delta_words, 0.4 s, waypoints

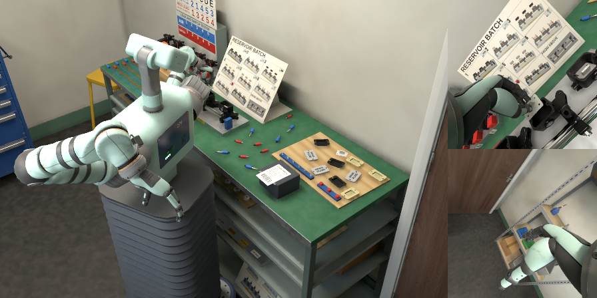R -177 782 807, 0 100 0, 88 0 -48, 81, tips 13 -10 103, 18 89 104, 3 90 105. L -124 1137 2021, 0 100 0, -82 0 -58, 2, tips 13 -32 105, 20 -47 105, 5 -46 105. Base. Camera 1284, -3 60 80, 100 4 0

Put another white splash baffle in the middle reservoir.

R left 3 up 2 away 4 tipaway 0 L left 2 down 2 away 3 tipaway 0 close 2t500498499i500500500m500501499 B500500500
